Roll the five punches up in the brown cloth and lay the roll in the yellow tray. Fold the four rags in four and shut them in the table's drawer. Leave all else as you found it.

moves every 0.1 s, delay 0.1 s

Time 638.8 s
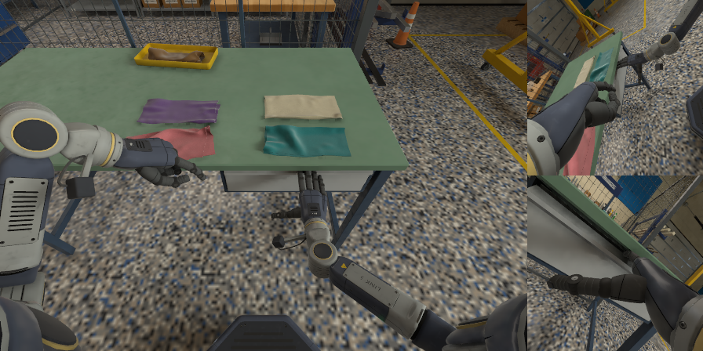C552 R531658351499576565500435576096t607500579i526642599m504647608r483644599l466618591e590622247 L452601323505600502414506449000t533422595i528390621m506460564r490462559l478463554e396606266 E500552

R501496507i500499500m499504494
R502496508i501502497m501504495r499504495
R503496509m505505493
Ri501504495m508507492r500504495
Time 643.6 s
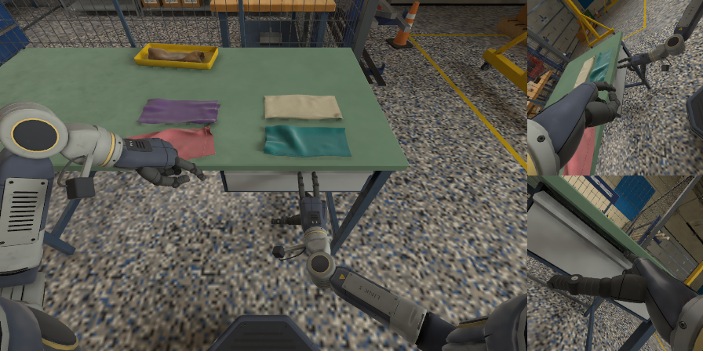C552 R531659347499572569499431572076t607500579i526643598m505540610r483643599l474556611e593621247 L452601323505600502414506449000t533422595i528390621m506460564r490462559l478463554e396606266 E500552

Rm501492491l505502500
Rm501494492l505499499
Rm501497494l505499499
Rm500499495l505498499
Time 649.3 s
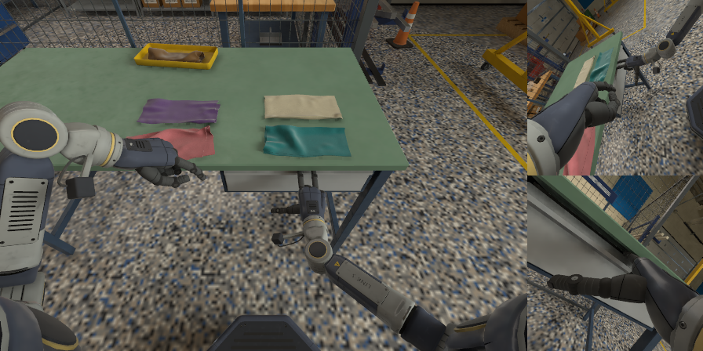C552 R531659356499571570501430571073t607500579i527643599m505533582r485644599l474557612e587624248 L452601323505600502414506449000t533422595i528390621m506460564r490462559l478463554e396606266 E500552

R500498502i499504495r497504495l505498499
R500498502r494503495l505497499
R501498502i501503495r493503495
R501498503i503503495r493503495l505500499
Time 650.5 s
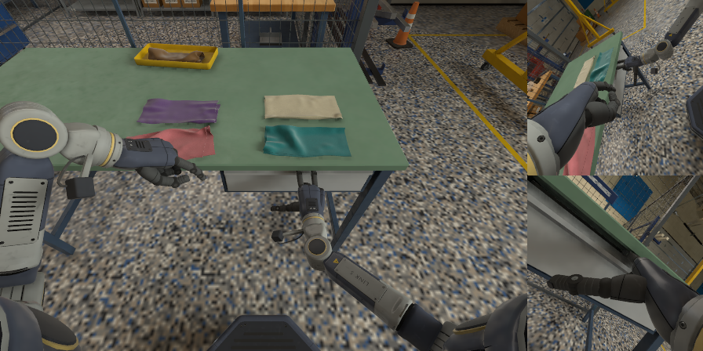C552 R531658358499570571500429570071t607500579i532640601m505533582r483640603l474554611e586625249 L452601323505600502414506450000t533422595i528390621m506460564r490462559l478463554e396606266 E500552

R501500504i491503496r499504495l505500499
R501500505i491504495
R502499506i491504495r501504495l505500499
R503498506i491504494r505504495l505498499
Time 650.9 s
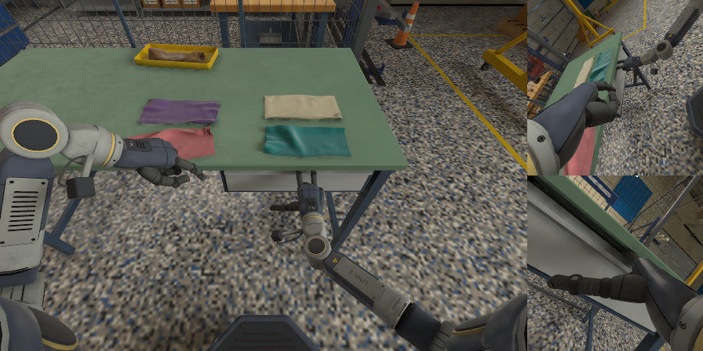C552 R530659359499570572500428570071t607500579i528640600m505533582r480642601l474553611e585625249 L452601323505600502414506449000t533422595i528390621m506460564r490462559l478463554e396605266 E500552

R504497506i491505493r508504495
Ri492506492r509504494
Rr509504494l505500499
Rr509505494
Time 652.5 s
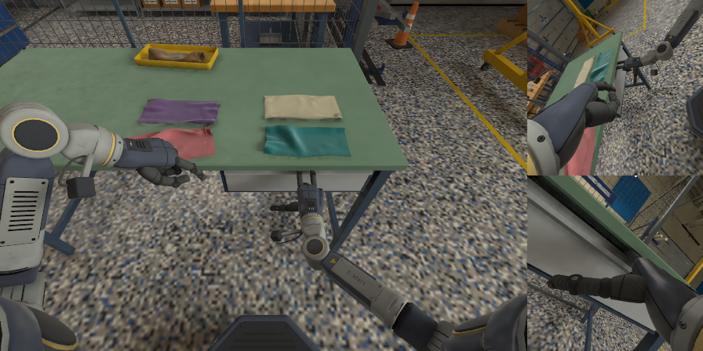C552 R531660359500570572501428570073t607500579i527643597m505533582r485645598l474557612e584625249 L452601323505600502414506449000t533422595i528390621m506460564r490462559l478463554e396606267 E500552

R502500504i496500500r500504495l505501500
R502501505r499503495l504502500
R503502506i497502497r498503495
Ri499503496l505499499
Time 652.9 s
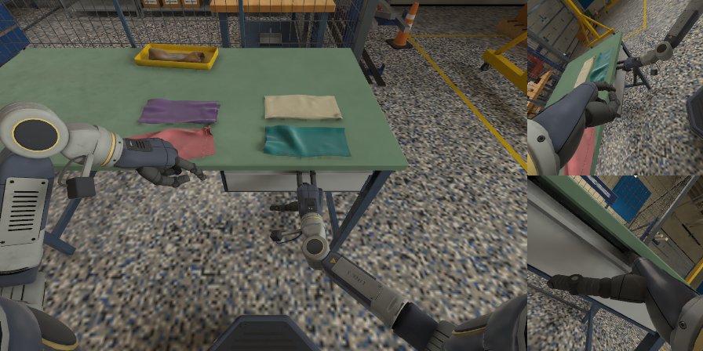C552 R530659360499569572500428569073t607500579i525643598m505533582r482644599l474557612e584625250 L452601323505600503414506449000t533422595i528390621m506460564r490462559l478463554e396606267 E500552

R504501506i502502496r500502497
Ri504500499r501500500l505498499
Ri506498502r503498502l505497499
Ri507497503r503497504
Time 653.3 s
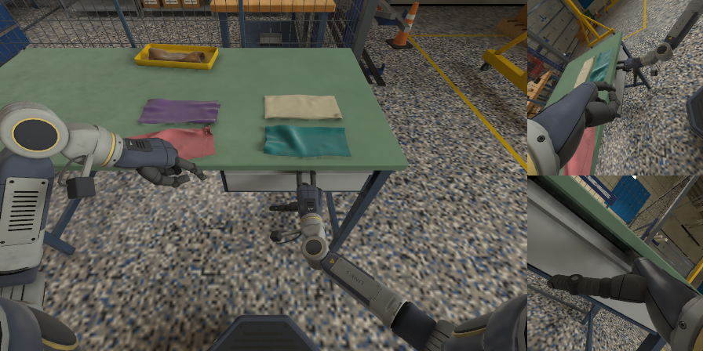C552 R530660360499568573501427568072t607500579i525642598m505533582r483644598l474556611e584625250 L452601323505600503414506449000t533422595i528390621m506460564r490462559l478463554e396606267 E500552

Ri504496505r503493507l505499499
Ri499496504r502490509l505502500
Ri497496504r502490509l505501500
R503504505i497490509l505499499
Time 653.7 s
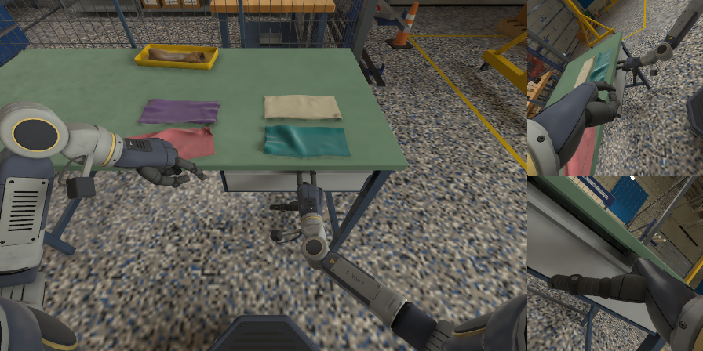C551 R530659360499568574501426568071t607500579i526639602m505533582r484640603l474556612e584625250 L452601323505600503414506449000t533422595i528390621m506460564r490462559l478463554e396606267 E500552

Ri498490509l505501500
Ri501489509l504504500
hold
hold
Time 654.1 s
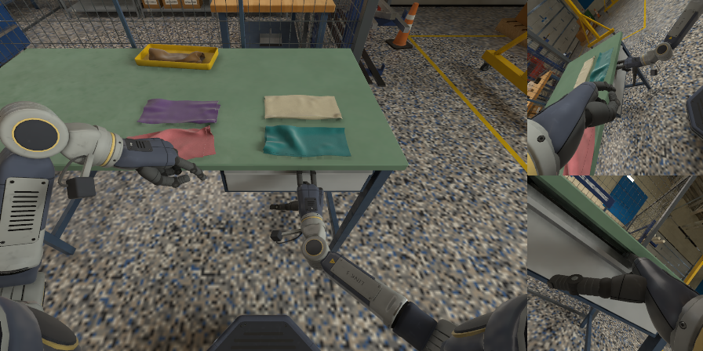C551 R530658360499567574501426567070t607500579i526637604m505533582r483638605l474556612e584625250 L452601323505600503414506449000t533422595i528390621m506460564r490462559l478463554e396606267 E500552

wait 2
R503506504
R503506503
R503506502490499499500
R503505501
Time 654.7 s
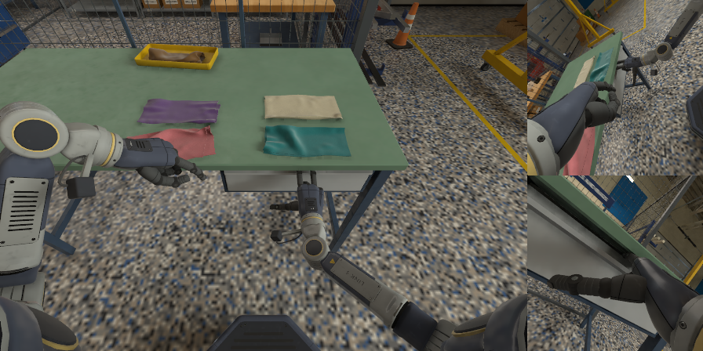C552 R530658360499568574501426568070t607500579i526637604m505533582r484639604l474556612e584625250 L452601323505600503414506449000t533422595i528390621m506460564r490462559l478463554e396606267 E500552

R503505501
R503505500491499499500
R503505499490499499500
R502504498r502492506
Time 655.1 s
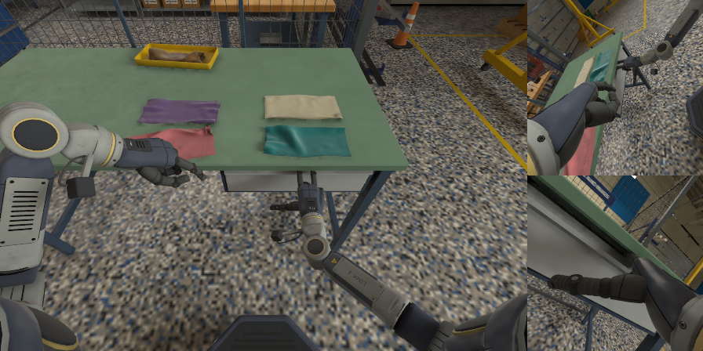C552 R531658359499570571500429570071t607500579i527639603m505533582r484640603l474556611e585625249 L452601323505600502414506449000t533422595i528390621m506460564r490462559l478463554e396606266 E500552

R502504498491499499500l504503500
R502503498r502491507
R502503497492499499500l504502500
R502503497l505499500
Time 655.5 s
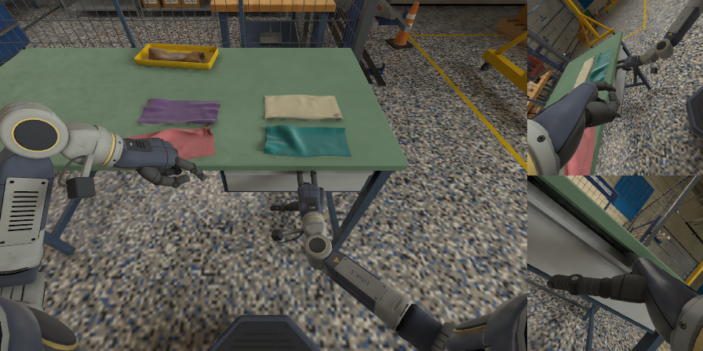C552 R531658358500572569500431572071t607500579i527640601m505533582r484641602l474558612e586625248 L452601323505600502414506449000t533422595i528390621m506460564r490462559l478463554e396606266 E500552

R502502496l505498499
R502502496493499500500l505499500
Rr501489509l504502500
Rl505501500
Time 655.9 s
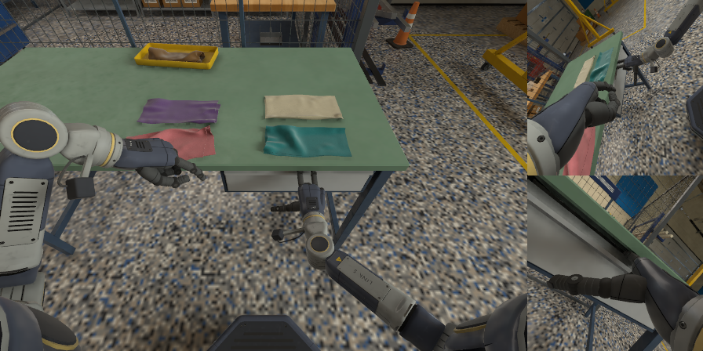C552 R531658357499574567500433574072t607500579i527641600m505533582r484643601l474557612e586624248 L452601323505600502414506449000t533422595i528390621m506460564r490462559l478463554e396606266 E500552

Rl505498499
Rl505498499
Rl505498499
R501502497
R501502496
R502501495495500500500l505499499
R502501494l505499499
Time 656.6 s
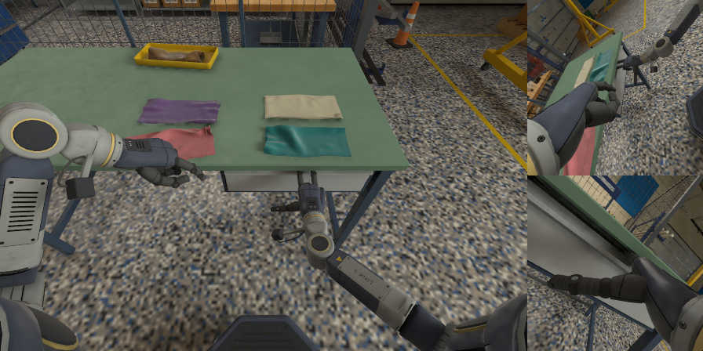C552 R531658357499575566500434575072t607500579i527642599m505533582r484643600l474555611e587624247 L452601323505600502414506449000t533422595i528390621m506460564r490462559l478463554e396606266 E500552

R501501494495500500500l505498499
R501501493i499485513
R501500493496499500500
R501500493l505500499
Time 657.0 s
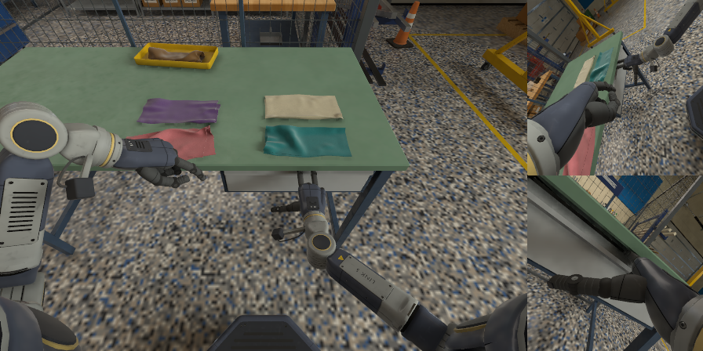C552 R531658356500577564500436577073t607500579i527643598m505533582r485644599l475554611e588624247 L452601323505600502414506449000t533422595i528390621m506460564r490462559l478463554e396606265 E500552

Ri499485513
Ri499485514l505500499
Rl505498499
Rl505497499
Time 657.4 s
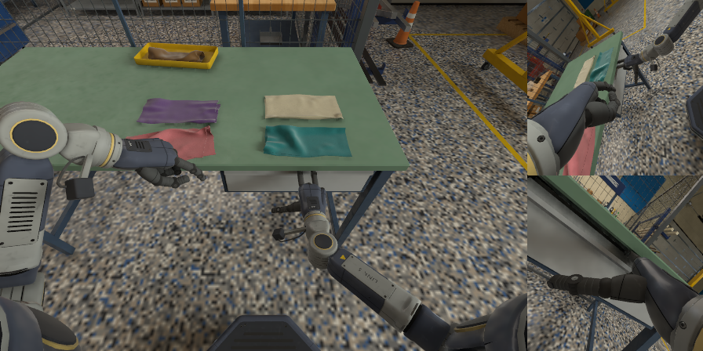C552 R531658355499578563499437578073t607500579i527643598m505533582r485644598l474554611e588623247 L452601322505600502414506449000t533422595i528390621m506460564r490462559l478463554e396606265 E500552

R500501494i499481516
R501501493i499483515l505500499
Ri500487512r501488511l505502500
R500501492l505502500
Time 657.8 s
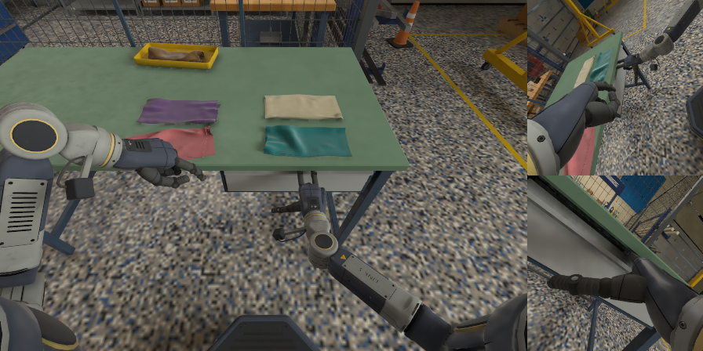C552 R531658355499578563499437578073t607500579i527643598m505533582r485644598l475553611e589623247 L452601322505600502414506449000t533422595i528390621m506460564r490462559l478463554e396606265 E500552

R500501491l505500499
R500501491l505501500
R499501491
R499501491l505499499
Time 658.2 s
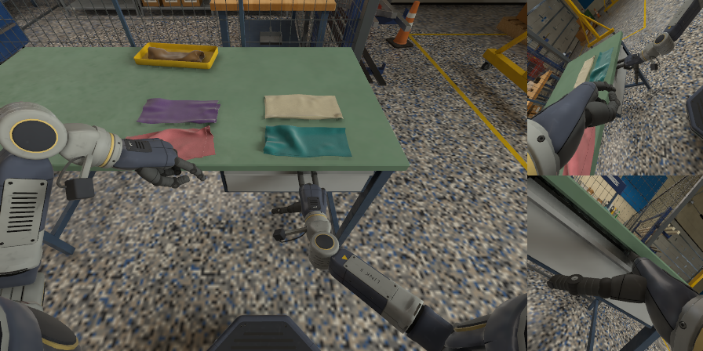C552 R532658354499579562499438579073t607500579i528643597m505533582r486645598l474555611e589623247 L452601322505600502414506449000t533422595i528390621m506460564r490462559l478463554e396606265 E500552

Rl505498499
hold
Rl505499499
Rl505500500
R499501492
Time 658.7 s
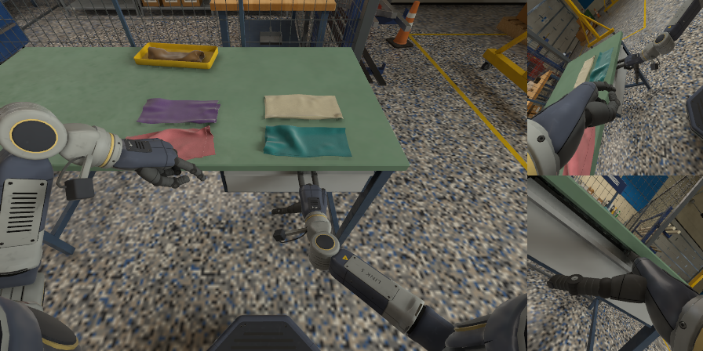C552 R532658354499579561499439579073t607500579i528643597m505533582r486645598l474554611e589623247 L452601322505600502414506449000t533422595i528390621m506460564r490462559l478463554e396606265 E500552

R499501491
R499501490l504504500
R499502490
R499502491
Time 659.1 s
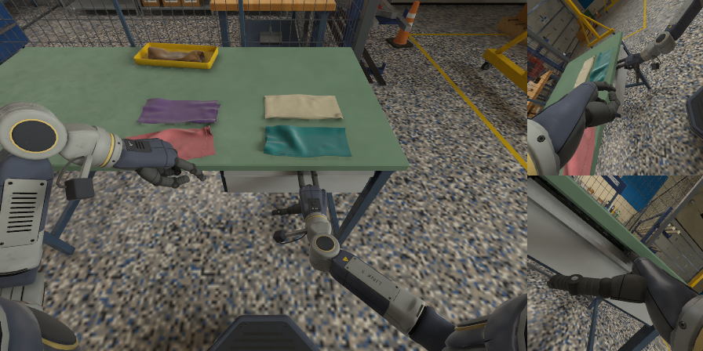C552 R532658353499579562499438579073t607500579i528643598m505533582r486645598l474555611e590622247 L452601322505600502414506449000t533422595i528390621m506460564r490462559l478463554e396606265 E500552

R499502492
hold
hold
hold
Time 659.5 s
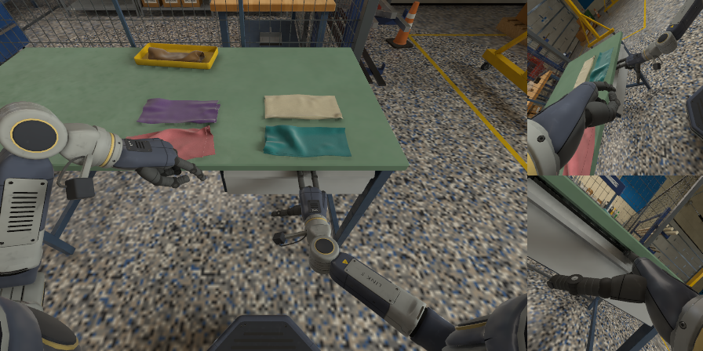C552 R531658352500578562499438578072t607500579i528642599m505533582r486644599l474556611e590622247 L452601323505600502414506449000t533422595i528390621m506460564r490462559l478463554e396606266 E500552

R500503494
R500503493l504503500
R500503492
R500504491l504502500
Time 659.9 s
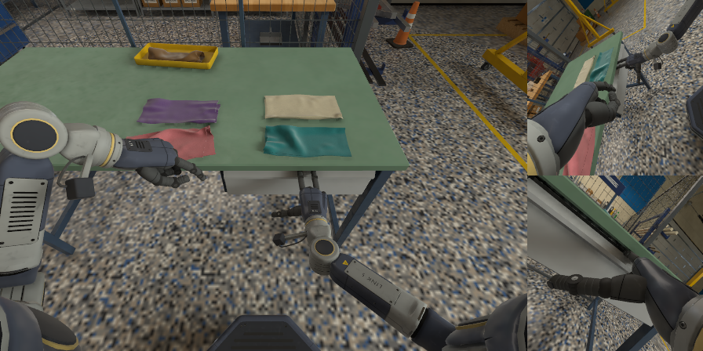C552 R532658351500578563499437578072t607500579i528642599m505533582r486643600l474558612e591622247 L452601323505600502414506449000t533422595i528390621m506460564r490462559l478463554e396606266 E500552

R500504491l505499500
R500505492l505498499
R500505493l505499500
R500506494498500500500i500489510l504502500
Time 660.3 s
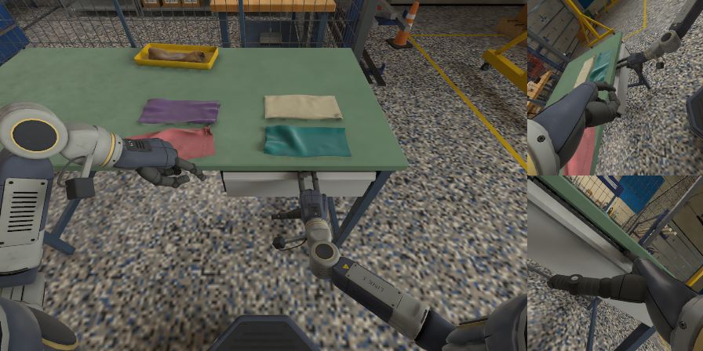C552 R531657349500577564499436577071t607500579i528640601m505533582r485642602l474556612e592621247 L452601323505600503414506449000t533422595i528390621m506460564r490462559l478463554e396606266 E500552

Rr501490508l505501500
Rl505498499
Rr501490509l505498499
Ri501490508r501490509l505498499
hold
R500507497
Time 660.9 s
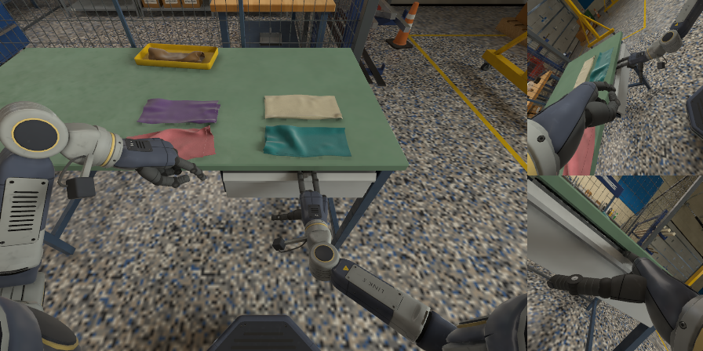C552 R532657349500577564499436577071t607500579i529639601m505533582r486641602l474556611e592621247 L452601323505600502414506449000t533422595i528390621m506460564r490462559l478463554e396606266 E500552

R500507495
R500507494r501490509l505499499
R500507494
R499507494496500500500i500490508l505498499
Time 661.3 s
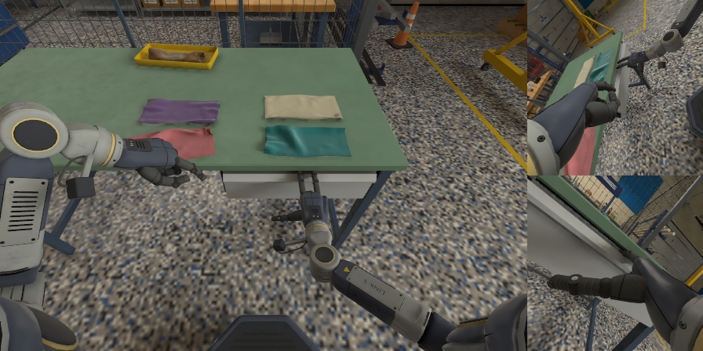C552 R532657348500577563499437577071t607500579i529639601m505533582r486641602l474555611e593621246 L452601323505600502414506449000t533422595i528390621m506460564r490462559l478463554e396606266 E500552

R499507493
R500508493r501490509e501500497
R500508493497499501500l505500499e501500497
hold
